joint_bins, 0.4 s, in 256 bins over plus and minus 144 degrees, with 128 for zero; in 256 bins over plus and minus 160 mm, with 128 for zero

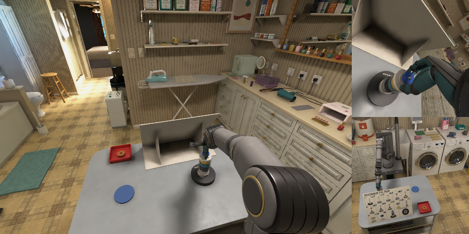R joints 45 12 35 106 -22 30 22, 523 -113 1017, -2 0 -100, 94 -33 -2, 34, tips 13 16 104, 18 63 106, 3 62 105. Torso joints 541. Base. Camera 27 139 1537, 84 -19 -51, -22 -98 0

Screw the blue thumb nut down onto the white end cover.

142 148 146 114 134 146 81 108 128 128 128 128 128 128 128 128 128 128 128 128 128
